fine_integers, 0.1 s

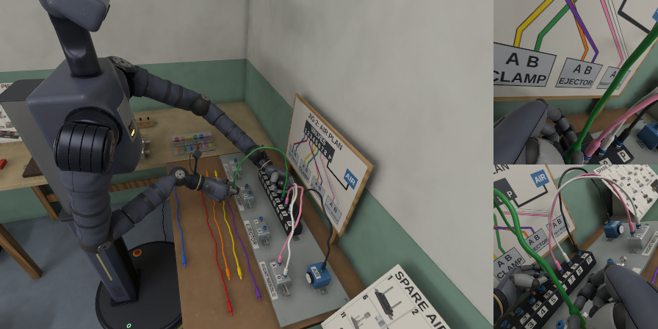R 447 -38 131, 76 43 -49, 50 -87 0, 1, tips 19 35 107, 19 56 108, 7 45 63, -10 43 56, -22 42 51. L 639 -84 96, -10 -86 -50, -99 14 -3, 1, tips 18 -35 106, 19 -56 108, 6 -45 63, -11 -43 55, -22 -42 51. Base. Camera 304 -762 843, 19 75 -63, 98 -21 4
44692,-3808,13096,-24195,-6413,-14231,83,1883,3466,10660,1854,5598,10808,673,4501,6311,-989,4268,5612,-2199,4182,5061,63859,-8444,9595,14432,-16860,8732,65,1846,-3508,10568,1898,-5611,10772,640,-4535,6274,-1058,-4340,5546,-2248,-4226,5082,0,0,0

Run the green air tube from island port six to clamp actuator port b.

44767,-3802,13073,-24201,-6416,-14219,0,1898,4452,10167,2044,4631,10241,675,4505,6305,-1002,4254,5635,-2148,4186,5097,63676,-8337,8630,14602,-17224,8664,0,2026,-5377,9565,2258,-3849,9518,641,-4533,6283,-1027,-4310,5556,-2202,-4222,5112,-2,-1,-2
